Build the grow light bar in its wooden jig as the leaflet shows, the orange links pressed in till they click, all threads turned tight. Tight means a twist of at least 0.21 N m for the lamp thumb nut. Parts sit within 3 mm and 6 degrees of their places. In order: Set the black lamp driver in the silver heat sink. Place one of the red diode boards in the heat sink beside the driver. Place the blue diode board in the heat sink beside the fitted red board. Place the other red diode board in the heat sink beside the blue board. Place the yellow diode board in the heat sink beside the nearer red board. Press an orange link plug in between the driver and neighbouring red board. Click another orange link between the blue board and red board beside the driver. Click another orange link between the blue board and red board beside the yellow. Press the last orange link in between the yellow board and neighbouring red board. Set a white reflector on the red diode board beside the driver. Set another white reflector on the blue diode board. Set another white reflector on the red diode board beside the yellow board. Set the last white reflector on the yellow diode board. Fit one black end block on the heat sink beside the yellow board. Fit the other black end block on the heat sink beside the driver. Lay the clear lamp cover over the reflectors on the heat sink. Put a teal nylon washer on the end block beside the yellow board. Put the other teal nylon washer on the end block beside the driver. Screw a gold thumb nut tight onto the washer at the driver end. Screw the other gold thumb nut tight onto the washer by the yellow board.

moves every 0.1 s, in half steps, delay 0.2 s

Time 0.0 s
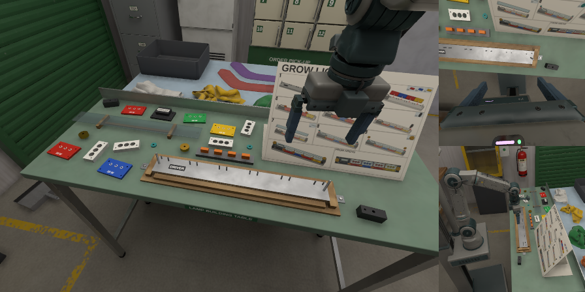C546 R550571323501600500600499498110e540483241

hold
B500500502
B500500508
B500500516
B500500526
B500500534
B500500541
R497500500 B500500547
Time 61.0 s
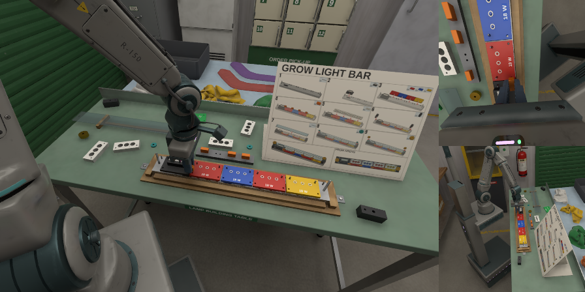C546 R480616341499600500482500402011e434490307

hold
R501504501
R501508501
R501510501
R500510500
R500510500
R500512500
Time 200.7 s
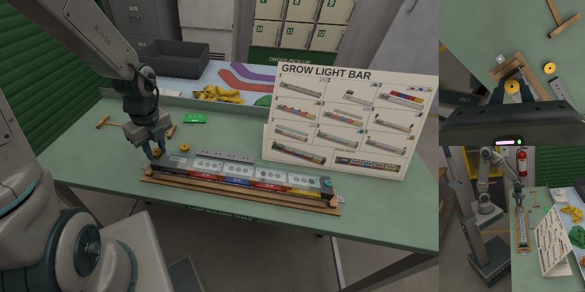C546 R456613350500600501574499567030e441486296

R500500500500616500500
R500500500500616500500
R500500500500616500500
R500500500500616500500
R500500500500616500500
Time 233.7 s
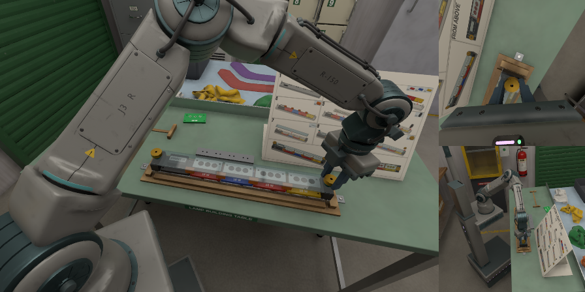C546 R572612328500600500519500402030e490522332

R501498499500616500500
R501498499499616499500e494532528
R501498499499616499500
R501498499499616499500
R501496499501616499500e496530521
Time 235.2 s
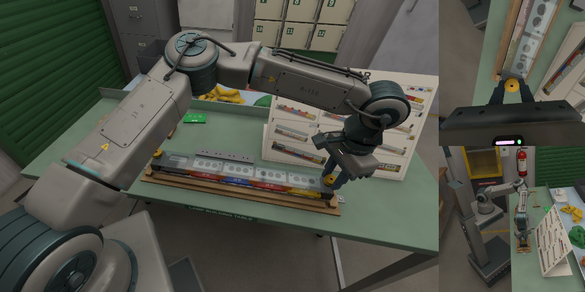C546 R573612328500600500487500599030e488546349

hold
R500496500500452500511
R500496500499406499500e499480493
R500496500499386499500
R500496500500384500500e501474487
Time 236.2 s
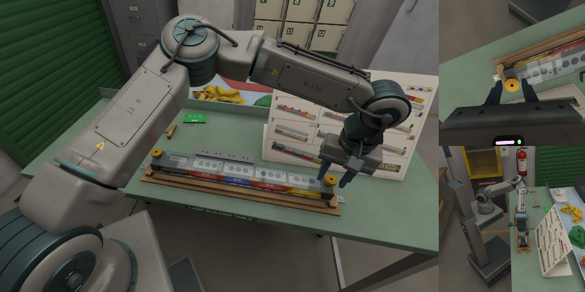C546 R573612328500600500406500535041e488538345

R499500499500384500500e503472480
R499500499499384501500
R499500499499386501500
R500498500500386500500e504472476
R500500500500384500500
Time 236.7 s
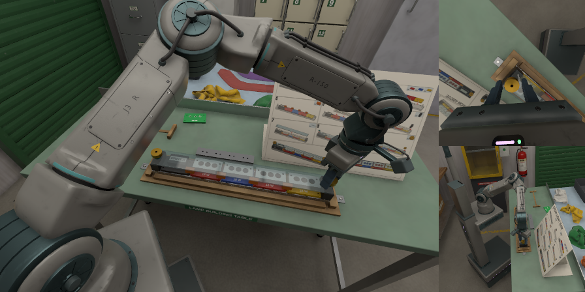C546 R572612328499600500425500434041e489530339

R500500500500384500500
R500500500500384500500e504474473
R499500499500384500500
R499500501500384500500
R500498500500386500500
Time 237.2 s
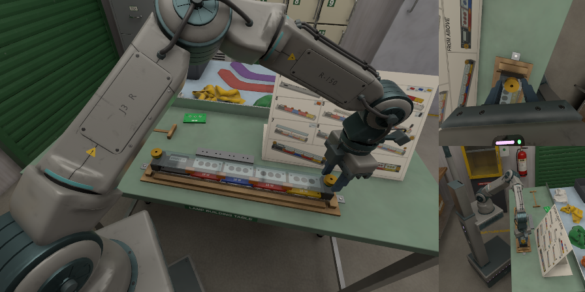C546 R573612328500600500522500402041e490523332

R500500500500386500500e509480472
R500500500500384500500
R499500499500384500500
R500500497499384499500
R500500500500386500500
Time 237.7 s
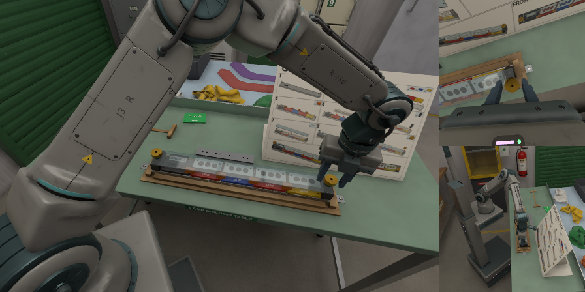C546 R573612328500600500596500473041e493517324

R499500501500386500500e510488470
R500500500500400500460
R499500501500478500500
R500500500500566500500
R500500500500608500500
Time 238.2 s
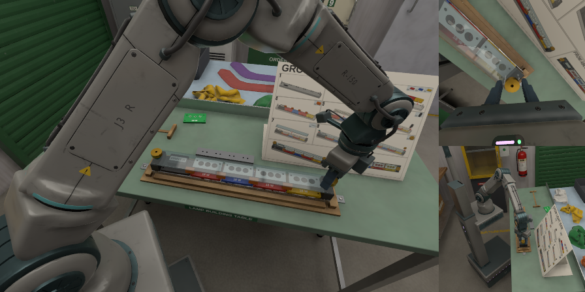C546 R573612328500600500573500568040e496513315

R500500500500616500500
R500500500500616500500e489520540
R500498500500616500500
R500498500500616500500
R500498500500616500500
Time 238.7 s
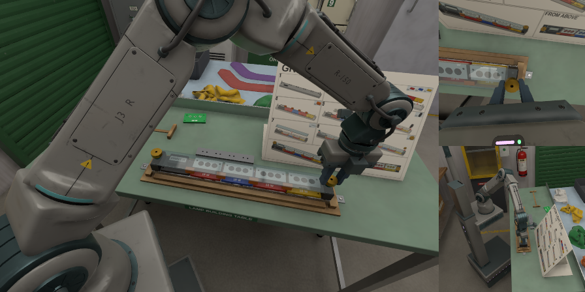C546 R573612328500600500600500490029e493516322

R500498500500616500500e490526535
R500498500500616500500
R500498500500616500500
R500498500500616500500
R500498500500616500500e491530531
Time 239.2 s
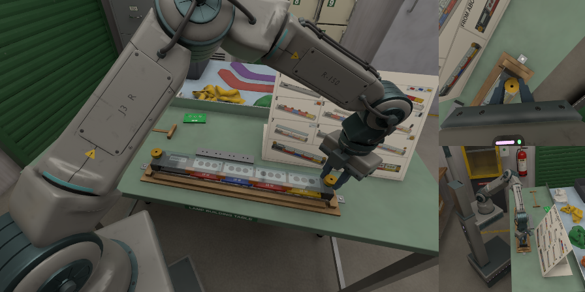C546 R573612328500600500539500408029e491522331

R500498500500616500500
R500498500500616500500
R500498500500614500500e494528525
R500496500500614500500
R500496500500616500500
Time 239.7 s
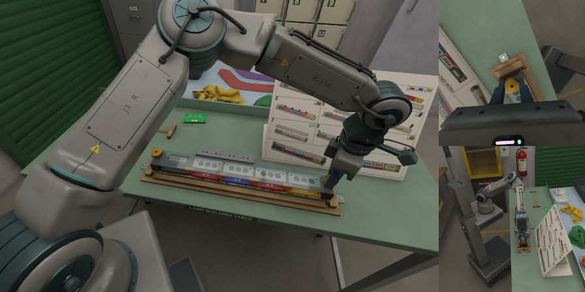C546 R573612328499600500437499422029e489529338

R500496500501616499500e496530521
R500496500501616499500
R501496501500616500500
R501496501499616499500e497528517
R501496501500616497500
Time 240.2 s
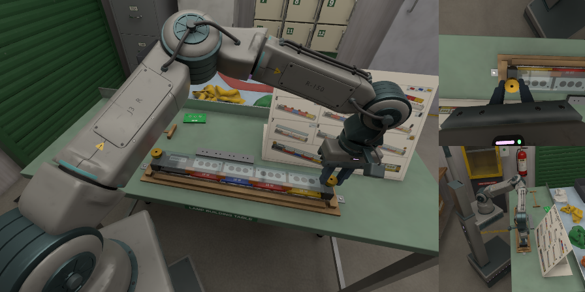C546 R572613328499600501402499517029e488537344

R501496501501616499500e496528516
R501496501501616499500
R501496501499608499500
R501496501500568500500e499516507
R503496500501526499500
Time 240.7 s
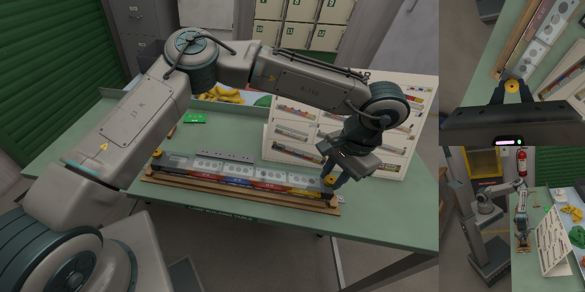C546 R572613328500600501468499595029e488545348

hold
hold
R500500500500500500500
hold
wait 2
R500500500500500500500
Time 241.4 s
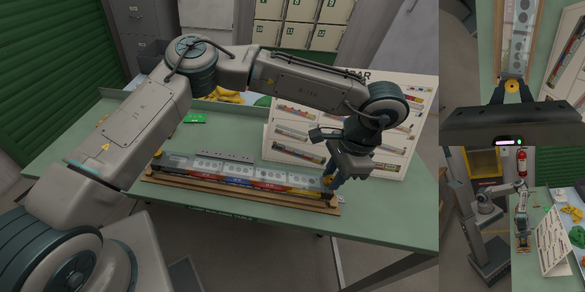C546 R572613328500600501499499600029e487547349

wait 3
R500500500500490500512
R500498500499450499500
R501498499499410499500e500480492
R500498497500392500500
R500500500499388501500e501476487
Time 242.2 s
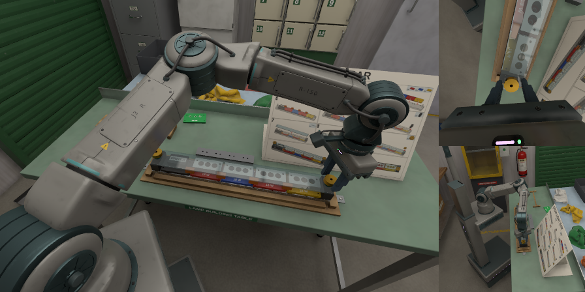C546 R573612328500600500476500597041e487546349

R500498500499388501500
R499500501500388500500e501474487
R499500499500388500500
R499500499500388500500
R500500500500388500500e503476483
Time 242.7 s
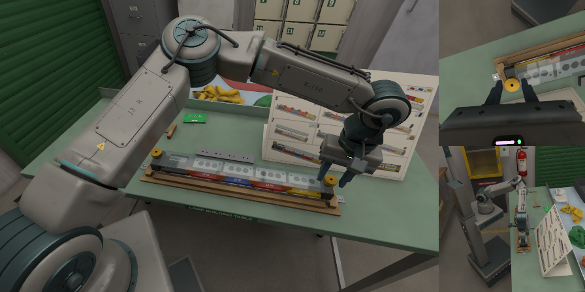C546 R573612328500600500404500529041e488539345

R500500500500388500500
R500500500500388500500
R499498499499388501500
R500498497497388500500e504474479
R500500500500388500500
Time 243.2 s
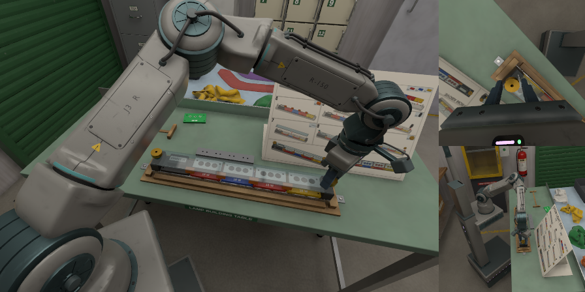C546 R573612328499600500427500432041e489531340

R500502500500388500500
R500500500500388500500e504476476
R499500501500388500500
R500500500500388500500
R500498497500388500500
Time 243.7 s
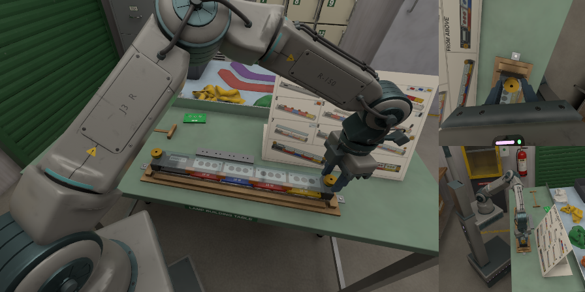C546 R573612328500600500522500402041e490524333

R499500499500388500500e507480473
R499500501499388501500
R499500501499388501500
R500500500500388500500
R500500500501388499500
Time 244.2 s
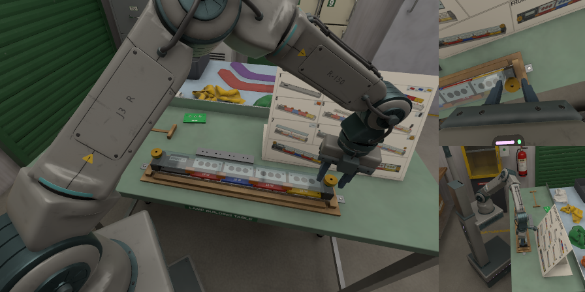C546 R573612328500600499595500470041e492518326

R500500500500388500500e510484470
R500500500500404500460
R500500500500484500500
R499500499500570500500
R499498499500614500500
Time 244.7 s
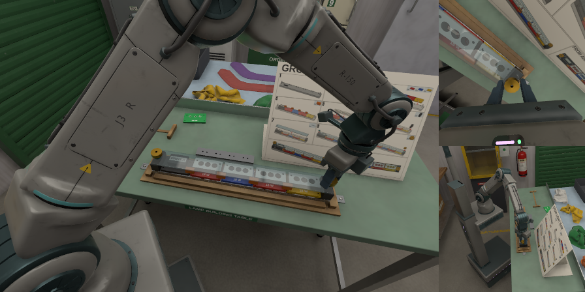C546 R573612328500600500582500557030e495513317

R499498499500622500500e487522541
R499498499500622500500
R500498500500622500500
R500498500500620500500
R500498500500620500500e491528537
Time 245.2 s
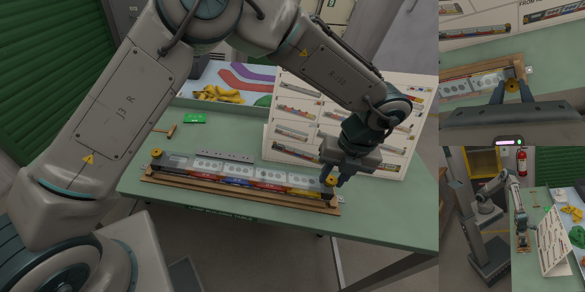C546 R573613328500600500591500459030e493517325

R500498500500620500500
R500498500500620500500
R500498500500622500500
R500498500500622500500e493532533
R500498500500620500500
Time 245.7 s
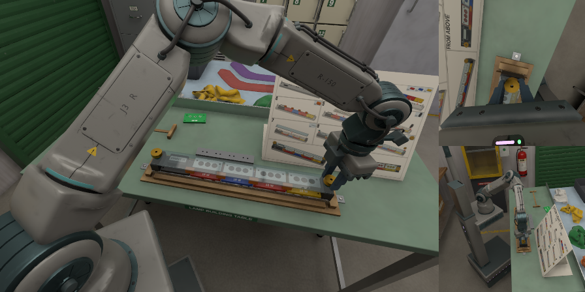C546 R573613328500600500503500400030e490524333

R500496500500620500500
R500496500500622500500e494532525
R500496500500618500500
R500496500500598500500
R500496500500576500500
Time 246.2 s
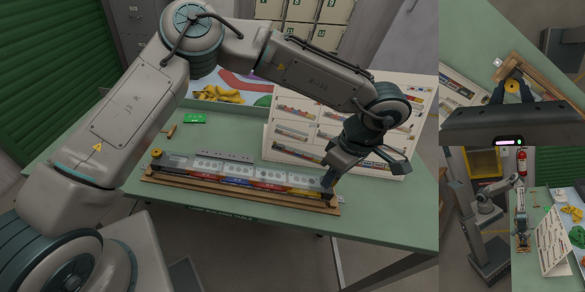C546 R573613328499600500411500454030e489532341

R500496500500566500500e496520513
R500496500500566500500
R500496500500566500500
R500496500500566500500
R501496501500566500500
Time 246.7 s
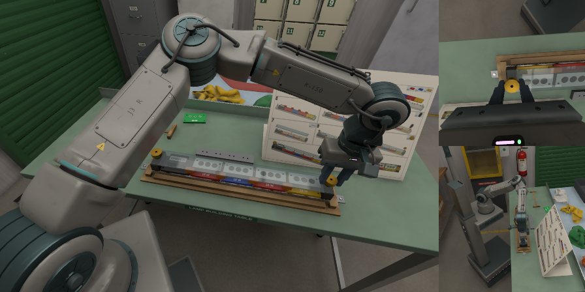C546 R572613328499600500403499522030e488538345

R501496501500566500500e499518510
R501496501501566499500
R500500500500494500500
R499500499
hold
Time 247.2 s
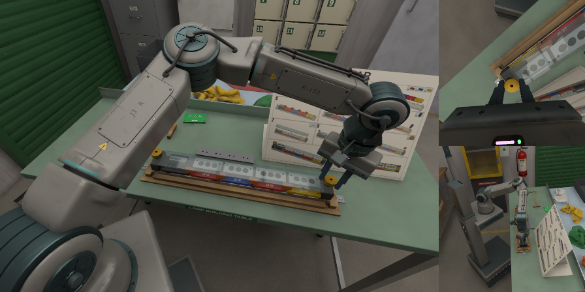C546 R573613328500600501428499569031e488542347

hold
hold
R499500499500458500512
R499500499500414500500e501482490
R500500500499396501500
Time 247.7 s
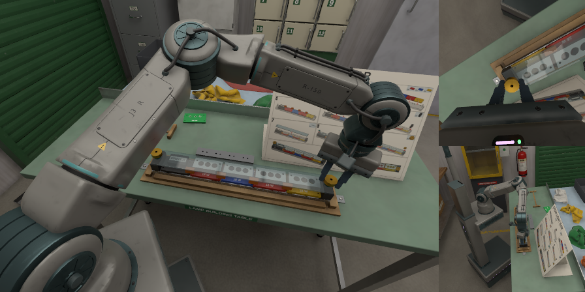C546 R573613328499600500416499555029e488541346

R500500500499396501500
R500500500500394500500
R499500499500406500460e500478486
R500500500500466500500
R500500500500528500500
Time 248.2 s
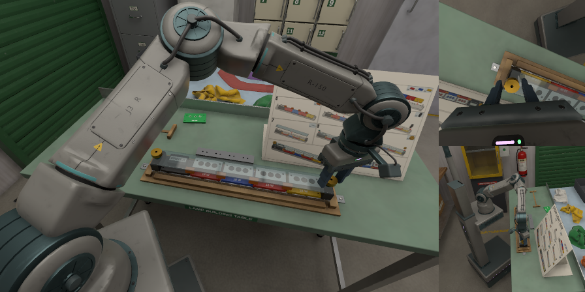C546 R572613328499600500407499464041e489534342

R500500500500560500500
R500500500500566500500
R499500501500566500500e497520514
R500500500500488500500
hold
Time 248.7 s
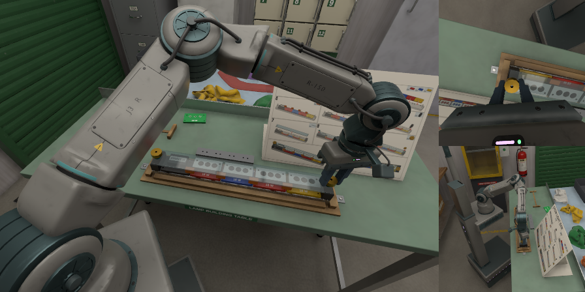C546 R572613328499600500400499493029e488535343

hold
hold
hold
R500500500500496500513
hold
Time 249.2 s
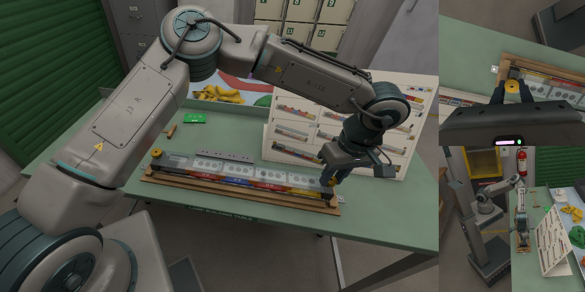C546 R572613328499600500401499484029e488535343

hold
hold
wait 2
R500494500
R500488500
R500470500
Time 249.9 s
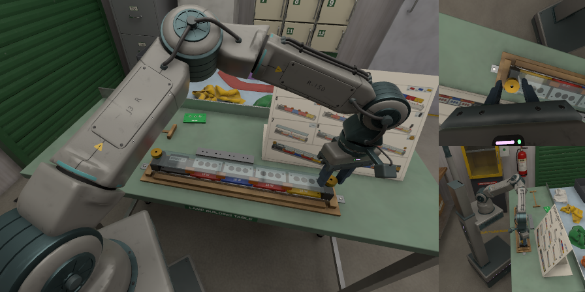C546 R572613328499600500402499482042e488535343

R499450499
R494432497
R487422496500500500540
R477418491500500500540
R470418487500500500540e468460490
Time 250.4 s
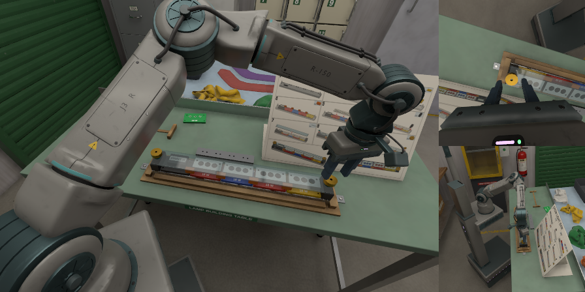C546 R572603327499600500402499482042e487530341

R466428486500500500532
R468442487
R477462491
R489480497
hold
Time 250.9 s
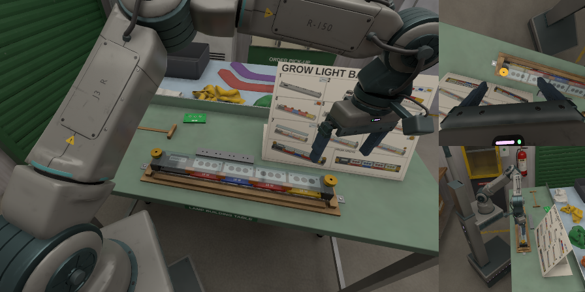C546 R565583324500600500402500482110e478519337

R499498499
R500500497
hold
hold
hold
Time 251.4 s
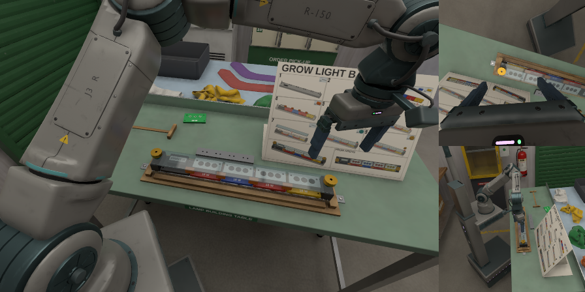C546 R563580324500600500402500482110e476518337

hold
hold
hold
hold
hold
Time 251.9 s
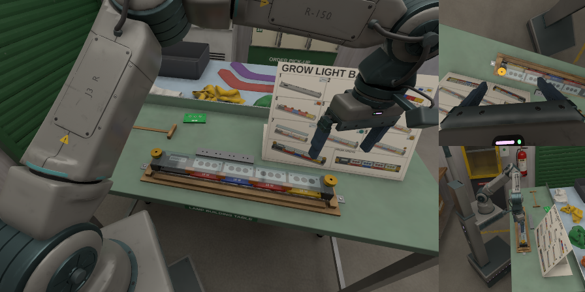C546 R563581324500600500402500482110e477518337

hold
hold
hold
hold
hold
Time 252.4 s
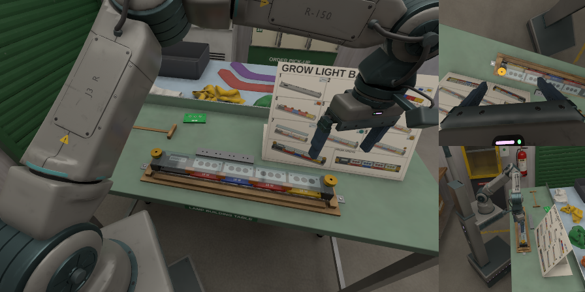C546 R563581324500600500402500482110e477518337

done
